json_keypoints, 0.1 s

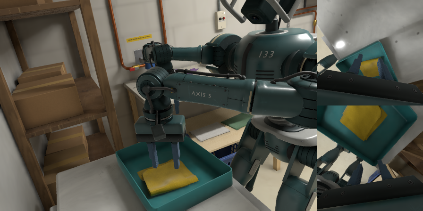R 381 -138 1028, 0 1 -100, 76 -65 -1, 44. L 545 133 1027, 1 0 -100, 76 -65 1, 44. Base. Camera 747 604 1390, -37 -85 -38, -88 45 -14
{"right": {"points": [380.8, -139.2, 1148.0, 356.6, -116.7, 1028.3, 405.0, -158.7, 1027.8]}, "left": {"points": [544.4, 133.0, 1147.1, 569.4, 111.8, 1027.3, 520.9, 153.3, 1026.9]}, "base": [0.0, 0.0, 0.000]}

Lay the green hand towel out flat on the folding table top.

{"right": {"points": [378.1, -147.1, 1153.6, 352.6, -126.0, 1033.9, 403.5, -165.0, 1033.4]}, "left": {"points": [544.3, 142.2, 1152.3, 570.6, 122.7, 1032.6, 519.5, 161.0, 1032.1]}}
